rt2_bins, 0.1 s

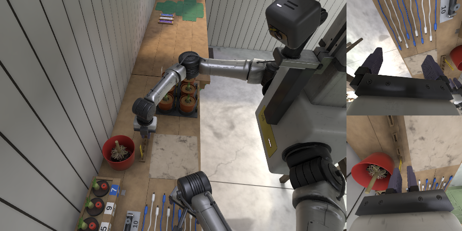R 571 -44 171, -1 0 -100, -100 -1 1, 16. L 379 287 249, 0 0 -100, 87 -50 0, 94. Base. Camera 449 498 956, 1 -65 -76, -100 -8 6

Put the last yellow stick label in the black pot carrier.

0 133 136 123 128 128 128 211 128 128 128 128 128 128 1 128 128 128
